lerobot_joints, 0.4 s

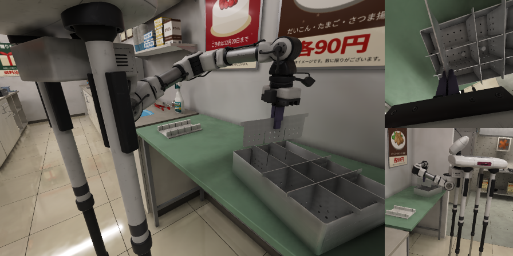R joints 8 109 84 99 -110 -93 -67, 487 -433 186, 0 0 -100, -66 -75 0, 2. Torso joints 632. Base. Camera -109 -502 376, 79 52 -33, 54 -84 -4
{"j1.pos": 8.2, "j2.pos": 109.1, "j3.pos": 84.3, "j4.pos": 99.1, "j5.pos": -109.7, "j6.pos": -92.5, "j7.pos": -67.3, "grip.pos": 2, "t1.pos": 631.7, "forward.pos": 0.0, "left.pos": 0.0, "turn_left.pos": 0.0}

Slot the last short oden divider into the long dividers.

{"j1.pos": 11.7, "j2.pos": 108.2, "j3.pos": 84.2, "j4.pos": 96.9, "j5.pos": -108.6, "j6.pos": -93.2, "j7.pos": -71.4, "grip.pos": 0, "t1.pos": 632.5, "forward.pos": -0.1, "left.pos": 0.1, "turn_left.pos": 0.0}
